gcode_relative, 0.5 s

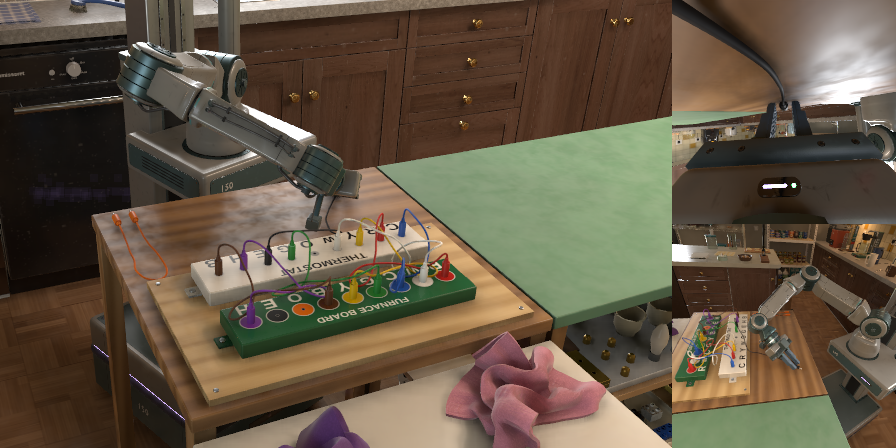R 471 -31 15, -42 71 -57, -86 -51 0, 22. Base. Camera 1477 -1138 770, -59 65 -49, 72 69 5

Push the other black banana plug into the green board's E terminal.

G91 G1 X0.7 Y0.2 Z-0.5 A-0.2 B0.2 C0.0 S0.0
